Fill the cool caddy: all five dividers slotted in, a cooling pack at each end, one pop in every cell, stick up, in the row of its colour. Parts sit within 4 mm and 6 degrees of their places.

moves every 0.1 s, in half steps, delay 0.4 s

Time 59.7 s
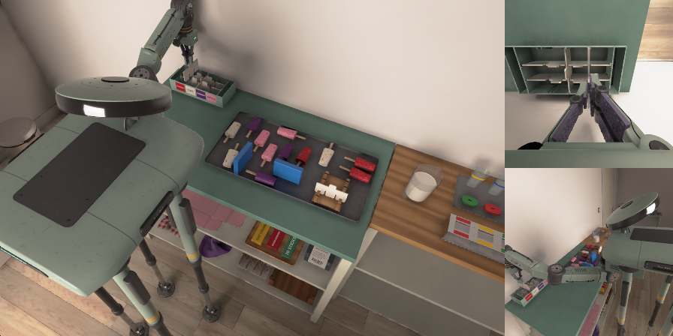C552 R433742586500600500410500544002e404708505

R500502500
hold
hold
hold
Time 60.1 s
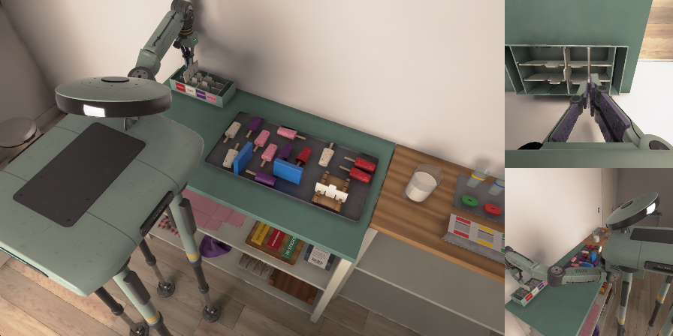C552 R433743586500600500410500544002e403709505

R498504500
R498510500500502502500
R498520502
R500530502e490508498
R500540500
R500544498
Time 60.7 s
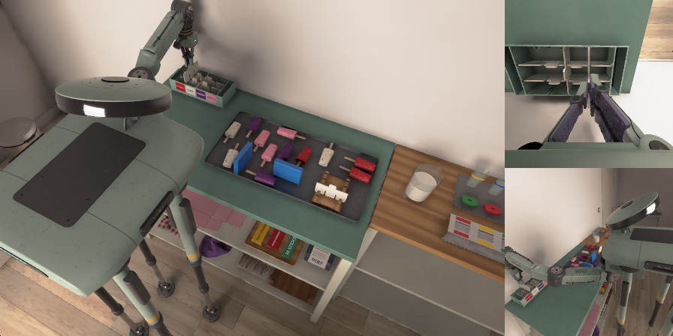C552 R433744586500600500410500544002e403710505

R500542500
R500534500
R500522500
R500514500
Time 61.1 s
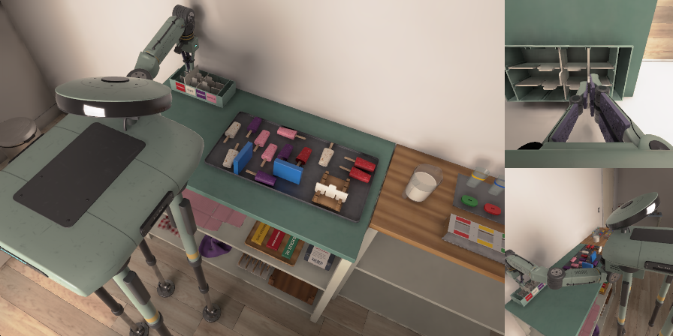C552 R433751586499600500411499545002e401712505

R500508500
hold
hold
hold
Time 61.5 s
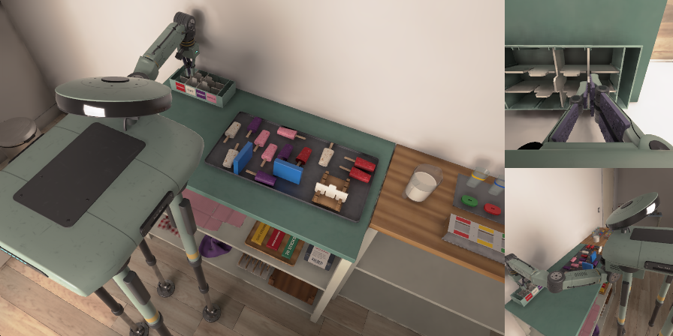C552 R433757586499600500411499545002e398716505

R500500500500500500510
hold
hold
hold
hold
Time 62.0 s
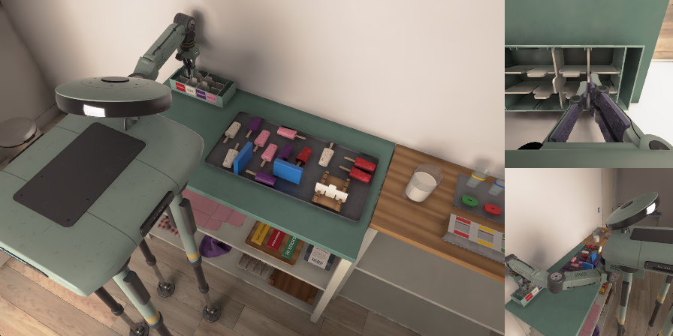C552 R433758586499600500411499545002e398717505

R500500500500500500492
hold
hold
hold
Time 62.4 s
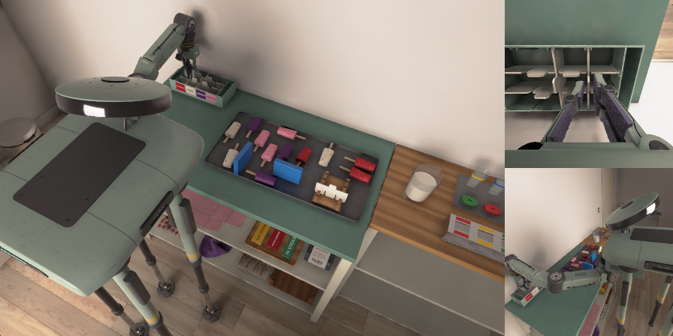C552 R433758586499600500411499545016e398717505

hold
R500486498
R504470494500502500512
R524456474500508500500
